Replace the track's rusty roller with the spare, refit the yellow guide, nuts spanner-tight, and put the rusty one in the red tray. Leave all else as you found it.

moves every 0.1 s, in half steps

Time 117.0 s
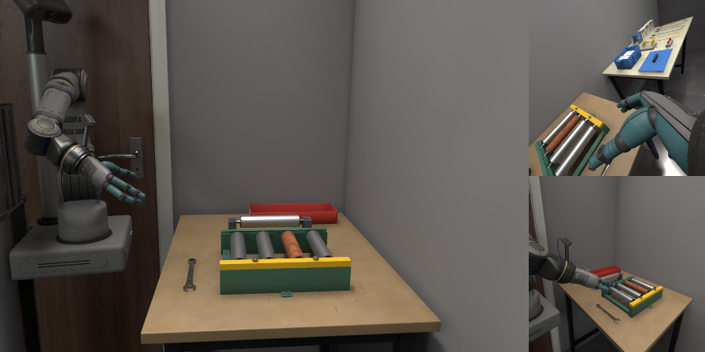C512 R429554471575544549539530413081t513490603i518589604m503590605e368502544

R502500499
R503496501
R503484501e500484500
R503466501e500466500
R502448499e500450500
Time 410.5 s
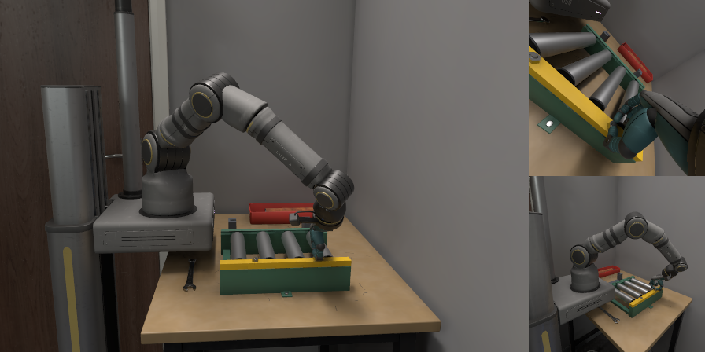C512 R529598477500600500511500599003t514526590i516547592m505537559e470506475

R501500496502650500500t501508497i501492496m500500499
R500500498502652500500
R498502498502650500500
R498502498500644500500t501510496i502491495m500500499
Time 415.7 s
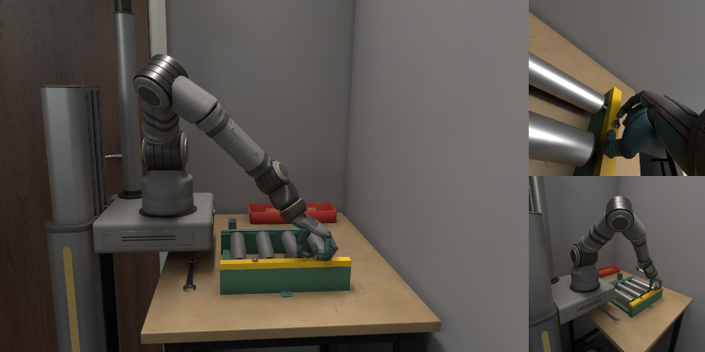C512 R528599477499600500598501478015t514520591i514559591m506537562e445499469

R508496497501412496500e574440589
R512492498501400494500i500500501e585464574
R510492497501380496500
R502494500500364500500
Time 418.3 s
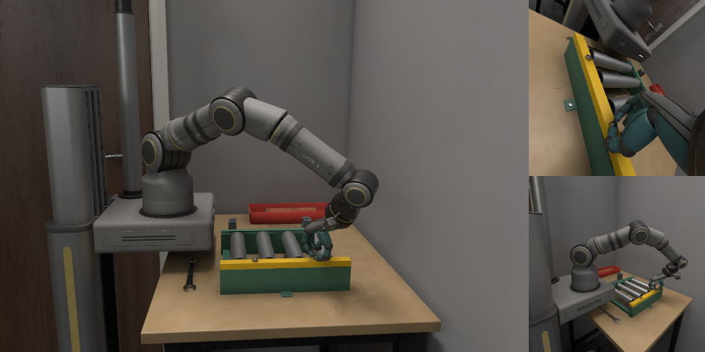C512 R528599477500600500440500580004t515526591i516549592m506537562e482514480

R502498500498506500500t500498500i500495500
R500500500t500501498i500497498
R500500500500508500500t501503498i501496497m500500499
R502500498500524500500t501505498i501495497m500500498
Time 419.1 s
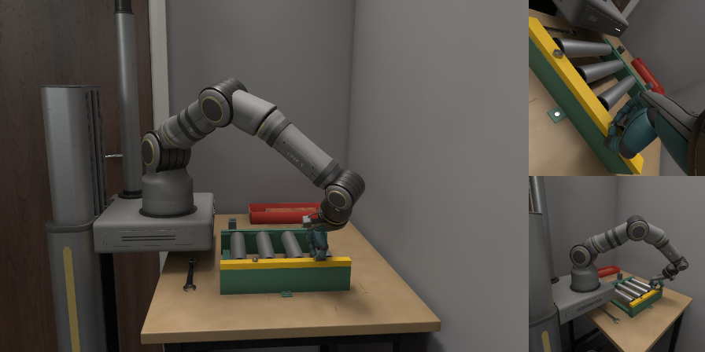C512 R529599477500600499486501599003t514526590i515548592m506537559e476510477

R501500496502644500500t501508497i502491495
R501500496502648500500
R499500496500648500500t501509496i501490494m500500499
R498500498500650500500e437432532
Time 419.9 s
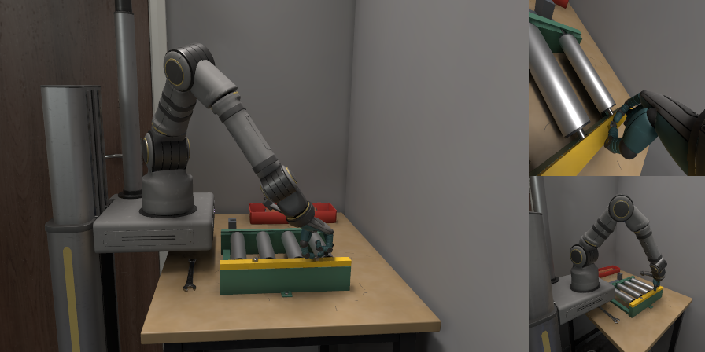C512 R529598476500600500594500535004t513526590i516549592m506537558e458492481

R498502500500502500500t501498500i500502500
R500502500t500497500i500502500
Rt500494500i500507499
Rt500494501i499510499m500500502
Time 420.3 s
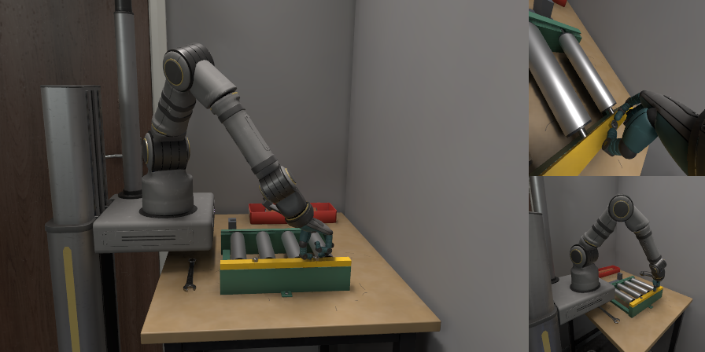C512 R528599476500600500593500536011t514521590i516553592m506537558e457492481

Rt500497500i498508499m500500503
Rt500500501i498503500m500500503
Rt500501500i499500500m500500502
R500494500m500500502
R500482500
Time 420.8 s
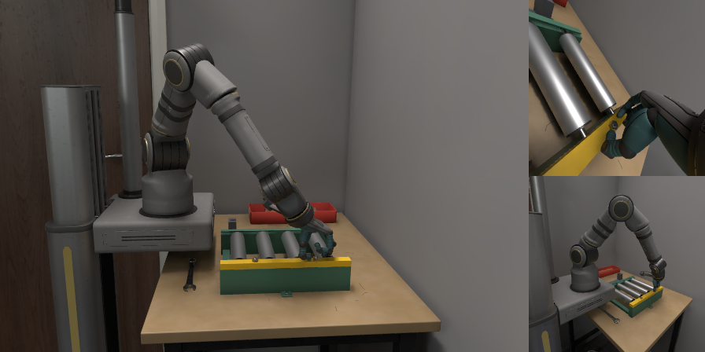C512 R528598476501600500593500536015t514520591i514559591m506537562e457492481

R498466502502496502500t500501500i500499500
R495450503502486502500
R487450504503470505500
R475462505507446507500
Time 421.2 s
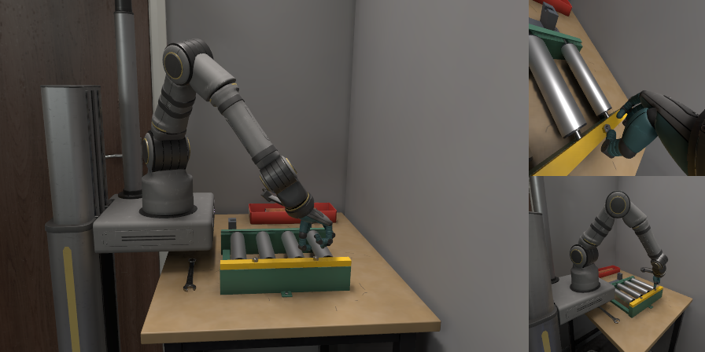C512 R528592477500600500591500542014t514521591i514558591m506537562e456489486

R465478507509428511500
R459488506510416514500
R456492508510412514500
R456494510510410514500
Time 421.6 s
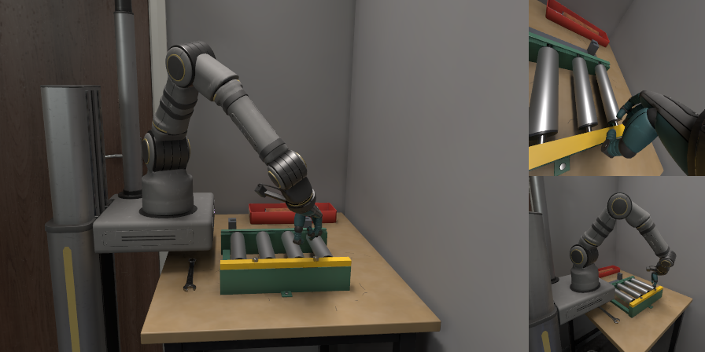C512 R522589478493600504566502575014t514521591i514558591m506537562e459491484

R456494510509410511500
R456496510507410511500
R456496510505410509500
R456496512503410506500
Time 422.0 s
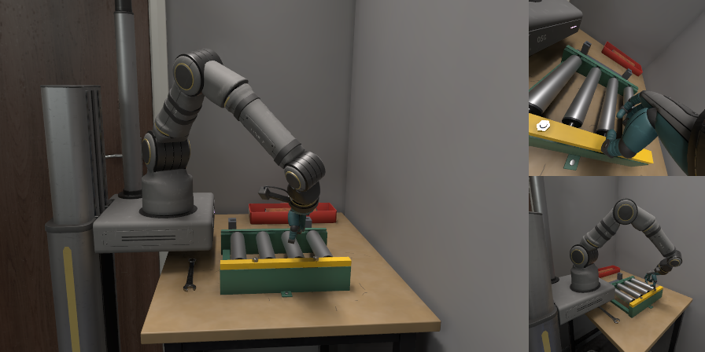C512 R515588479486599503528501596014t514521591i514558591m506537562e463495481

R456496512503410506500
R456498514501410504500
R456500512499410504500
R456500514500410502500
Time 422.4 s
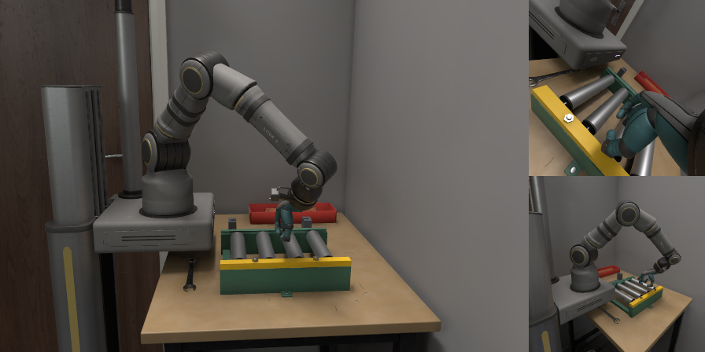C512 R507588481484599495472500596014t514521591i514558591m506537562e466496482

R456498514498410502500
R456498514498408502500
R454498512497408504500
R454500512495408505500
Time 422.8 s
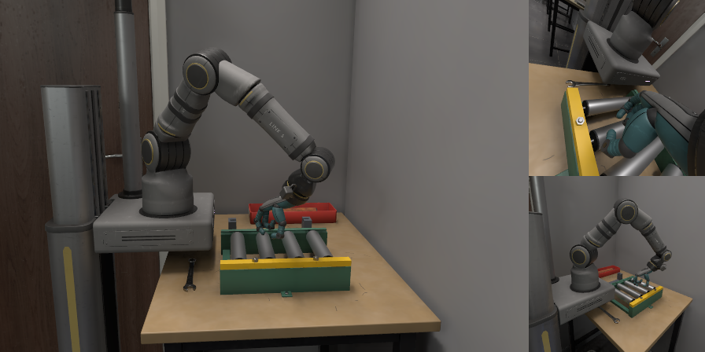C512 R500588483488598487429501570014t514521591i514558591m506537562e467493487

R454500512495410505500
R454500514493410505500
R454500512495412505500
R456500512495414505500
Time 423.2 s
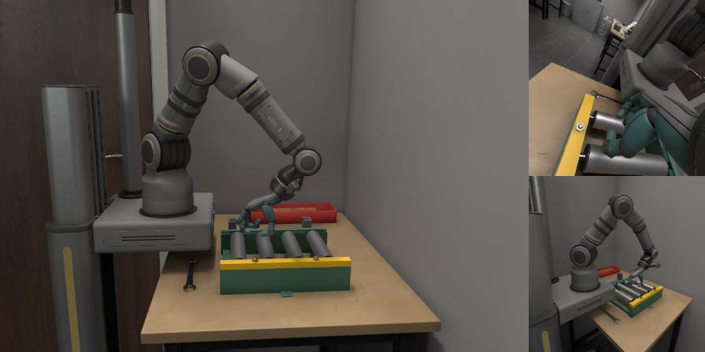C512 R492588485494598479404500527014t514521591i514558591m506537562e465489493

R462498509495426503500
R471498508495442503500
R481498505498462502500
R490500503498480502500
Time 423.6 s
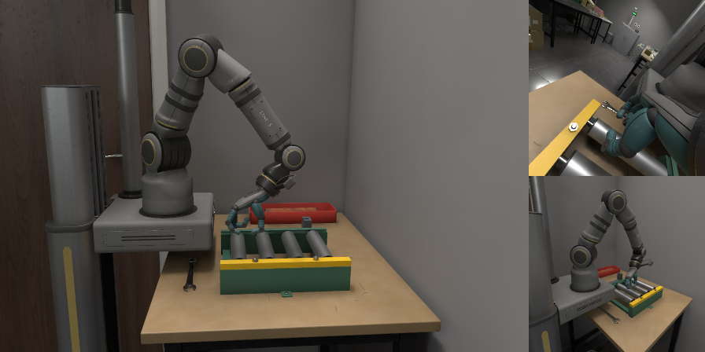C512 R487588486501597476400499492014t514521591i514558591m506537562e462485499

hold
hold
hold
B499500500
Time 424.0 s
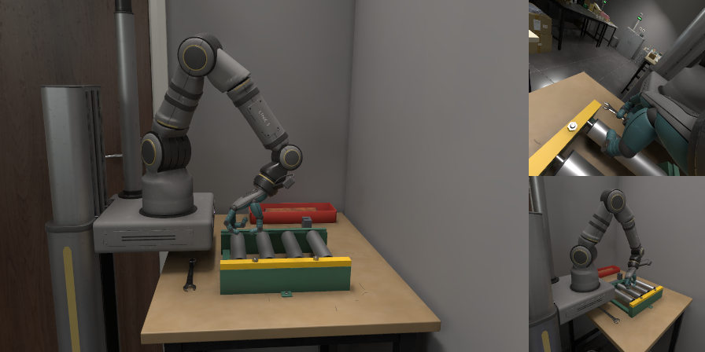C512 R487588486501597475401498488014t514521591i514558591m506537562e462484500

B491502500
B477506500
B462511500
B451514500
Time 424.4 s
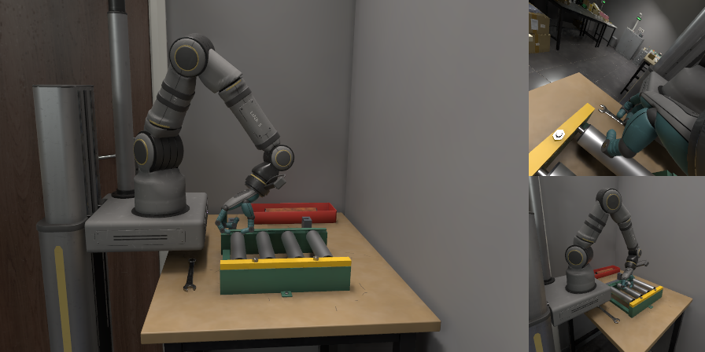C512 R479588488501597476401498488014t514521591i514558591m506537562e453484502

B446514500
B449513500
B457512500
B471508500
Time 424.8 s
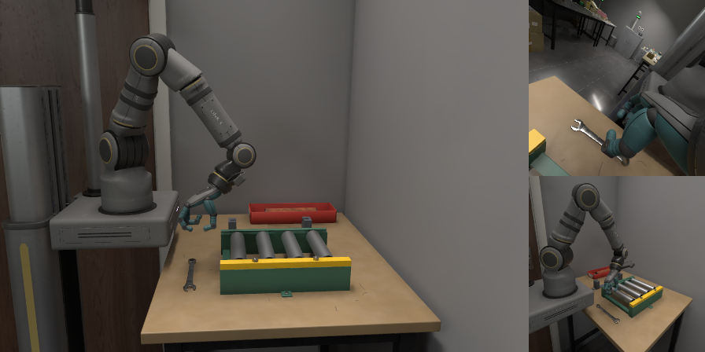C512 R457588492502597475401499488014t514521591i514558591m506537562e432484506

B487504500
hold
hold
hold
